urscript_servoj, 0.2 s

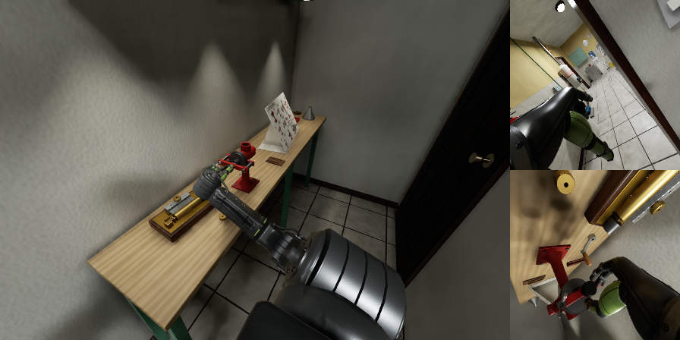R joints 18 33 4 97 -22 -74 -67, 492 -594 169, 2 -100 -1, 80 2 -60, 33, tips 14 23 124, 24 73 126, 6 70 125, -10 43 56, -22 41 51. L joints 47 60 -16 119 46 -77 34, 532 334 343, 46 1 -89, -89 -1 -46, 72, tips 15 13 123, 15 -106 124, 6 -43 74, -10 -40 66, -22 -39 59. Torso joints 424. Base. Head -60 34. Camera 66 -76 612, 41 -72 -56, -87 -50 0
servoj([0.3121, 0.5793, 0.0651, 1.6877, -0.3776, -1.2857, -1.1754]) # right
rq_move(166) # right
set_thumb([0.014, 0.023, 0.124]) # right
set_index([0.024, 0.073, 0.126]) # right
set_middle([0.006, 0.070, 0.125]) # right
set_ring([-0.010, 0.043, 0.056]) # right
set_little([-0.022, 0.041, 0.051]) # right
servoj([0.8116, 1.0536, -0.2833, 2.0815, 0.8049, -1.3428, 0.5992]) # left
rq_move(63) # left
set_thumb([0.015, 0.013, 0.123]) # left
set_index([0.015, -0.106, 0.124]) # left
set_middle([0.006, -0.043, 0.074]) # left
set_ring([-0.010, -0.040, 0.066]) # left
set_little([-0.022, -0.039, 0.059]) # left
set_torso([0.424])
set_base([0.000, 0.000, 0.0000])
set_head([-1.0482, 0.5944])

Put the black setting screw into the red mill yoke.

servoj([0.3668, 0.6039, 0.0210, 1.6482, -0.3318, -1.3830, -1.2890]) # right
rq_move(119) # right
set_thumb([0.014, 0.014, 0.124]) # right
set_index([0.023, 0.081, 0.126]) # right
set_middle([0.006, 0.080, 0.125]) # right
set_ring([-0.010, 0.042, 0.060]) # right
set_little([-0.022, 0.039, 0.056]) # right
servoj([0.8134, 1.0514, -0.2852, 2.0791, 0.8039, -1.3427, 0.5980]) # left
set_index([0.015, -0.107, 0.123]) # left
set_middle([0.006, -0.044, 0.073]) # left
set_little([-0.021, -0.039, 0.060]) # left
set_base([0.000, 0.000, -0.0003])
set_head([-1.0471, 0.5945])
